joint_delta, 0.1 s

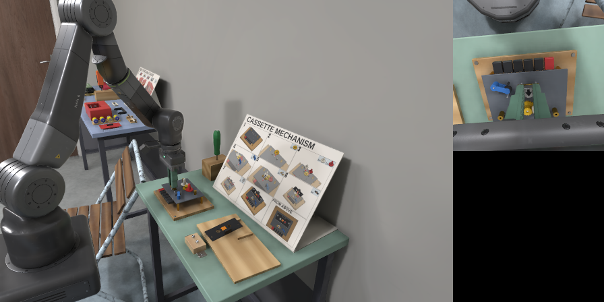R joints -30 38 103 0 39 27, 455 149 79, 0 0 -100, -5 100 0, 12. Torso joints 483. Camera 165 -759 607, 44 80 -40, 88 -47 2

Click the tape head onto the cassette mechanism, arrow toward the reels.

R500503502500495500488
